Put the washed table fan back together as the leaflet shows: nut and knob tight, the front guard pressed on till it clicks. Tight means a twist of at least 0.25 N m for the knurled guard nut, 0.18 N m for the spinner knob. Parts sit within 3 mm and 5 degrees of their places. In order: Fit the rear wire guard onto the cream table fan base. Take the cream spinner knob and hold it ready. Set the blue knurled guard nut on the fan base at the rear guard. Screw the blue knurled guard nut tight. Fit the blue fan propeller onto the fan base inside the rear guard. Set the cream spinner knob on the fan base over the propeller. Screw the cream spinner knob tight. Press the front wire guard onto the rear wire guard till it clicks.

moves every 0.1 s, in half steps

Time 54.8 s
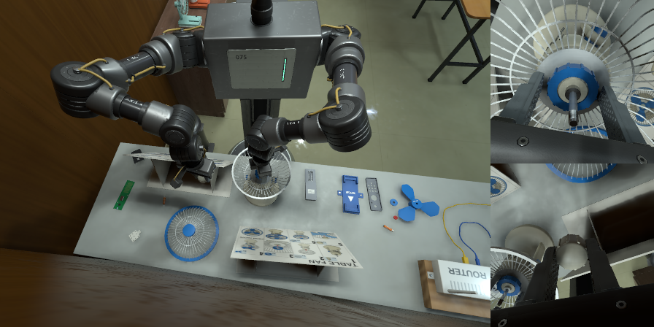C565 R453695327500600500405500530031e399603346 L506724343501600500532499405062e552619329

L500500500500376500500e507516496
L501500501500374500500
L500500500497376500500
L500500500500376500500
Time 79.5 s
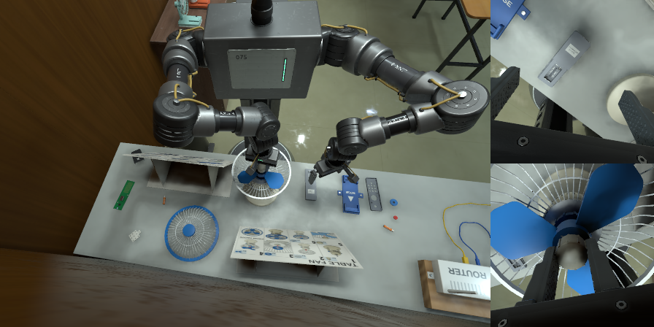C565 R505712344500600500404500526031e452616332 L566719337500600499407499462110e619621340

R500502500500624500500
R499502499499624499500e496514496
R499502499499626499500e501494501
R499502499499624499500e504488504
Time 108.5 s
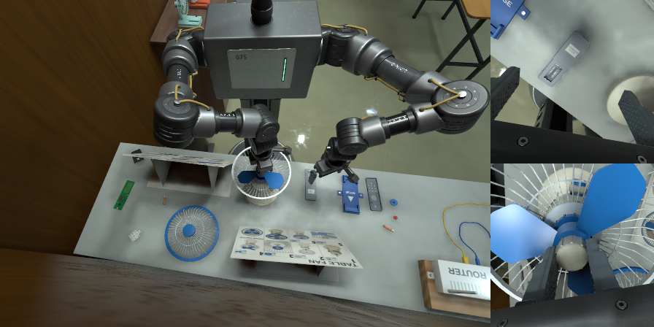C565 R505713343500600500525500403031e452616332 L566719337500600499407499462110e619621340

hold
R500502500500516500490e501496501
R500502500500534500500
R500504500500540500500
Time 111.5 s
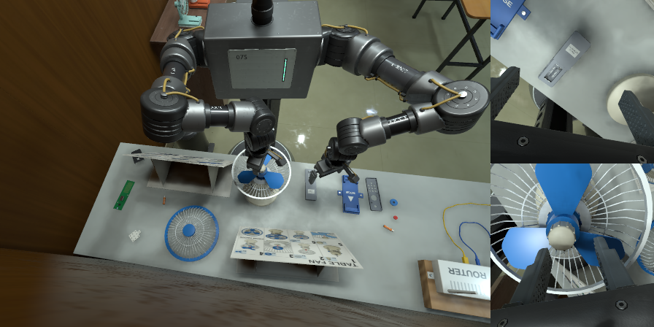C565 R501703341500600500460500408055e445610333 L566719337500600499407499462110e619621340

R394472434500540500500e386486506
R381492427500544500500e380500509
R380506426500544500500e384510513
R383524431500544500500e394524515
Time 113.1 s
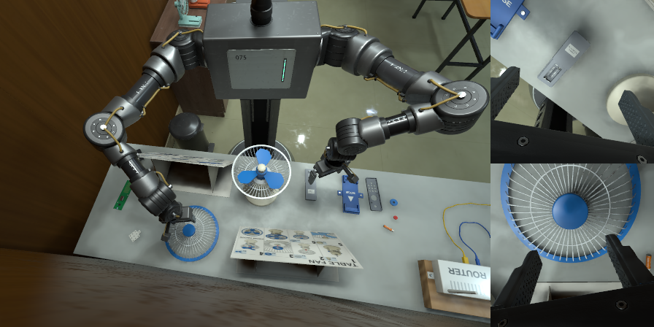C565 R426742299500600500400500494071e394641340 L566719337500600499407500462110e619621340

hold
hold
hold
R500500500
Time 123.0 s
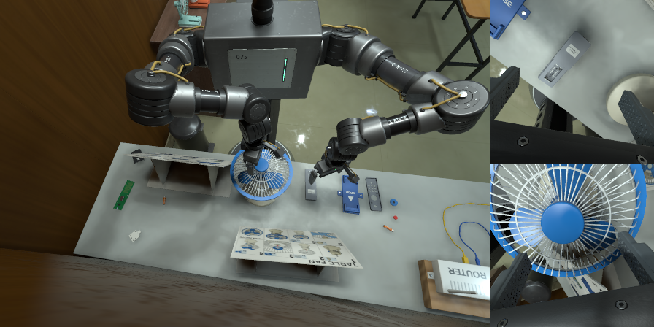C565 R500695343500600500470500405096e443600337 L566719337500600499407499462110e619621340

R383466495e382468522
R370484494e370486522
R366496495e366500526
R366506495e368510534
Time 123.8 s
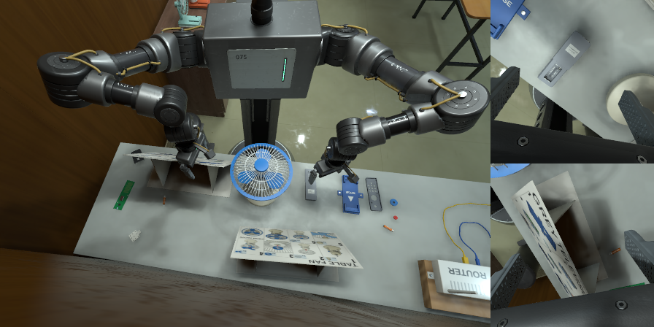C565 R445693341501600500470500405109e392600352 L566719337500600499407499462110e619621340

R388518498
R415514499
R442508497
R472504498
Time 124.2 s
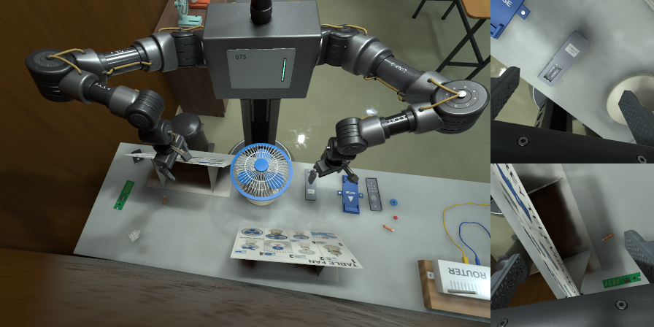C565 R429695341501600500470500405109e376606362 L566719337500600499407500462110e619621340

hold
hold
hold
hold
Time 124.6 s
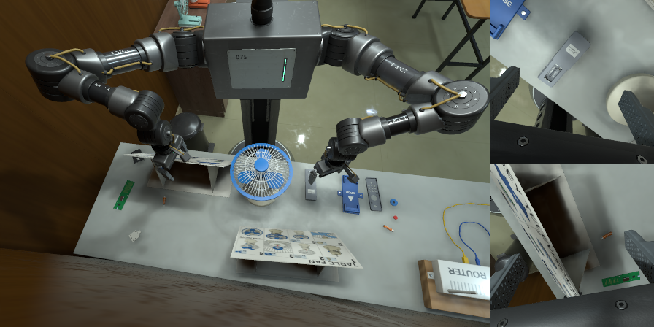C565 R429696341500600500470500405109e375607363 L566719337500600499407499462110e619621340

hold
hold
hold
hold
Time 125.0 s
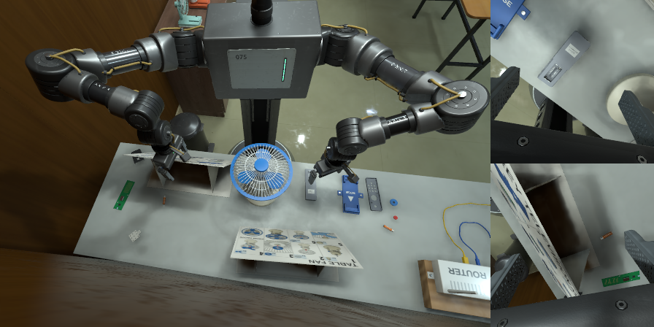C565 R429696341500600500470500405109e375607363 L566719337500600499407500462110e619621340

hold
hold
hold
hold
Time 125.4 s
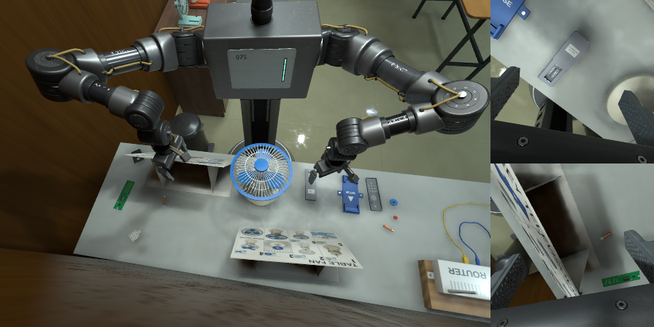C565 R429696341500600500470500405109e375607363 L566719337500600499407500462110e619621340

done
